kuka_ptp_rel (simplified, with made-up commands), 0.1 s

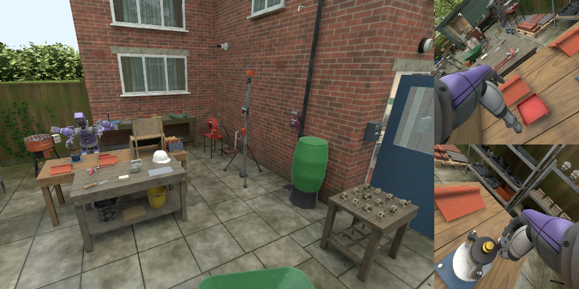R joints 150 31 -110 110 88 -107 140, 499 -156 975, -1 0 -100, 37 -93 -1, 29, tips 15 25 124, 24 69 126, 6 68 125, -10 40 66. L joints 134 64 -65 114 81 -96 48, 499 253 1097, 0 0 -100, -100 0 0, 72, tips 15 12 123, 15 -106 124, 6 -44 74, -10 -40 66. Torso joints 335. Base. Camera 4046 599 2097, -86 39 -34, 41 91 1

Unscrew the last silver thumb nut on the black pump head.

R: PTP_REL {A1 0.95, A2 -3.09, A3 -3.22, A4 -5.59, A5 6.79, A6 -0.58, A7 7.12}
R: GRIP(20.6)
R: SET_middle({middle_x 0.0, middle_y -1.0, middle_z 0.0})
L: PTP_REL {A1 -0.05, A2 0.00, A3 -0.03, A4 0.00, A5 -0.04, A6 0.05, A7 0.00}
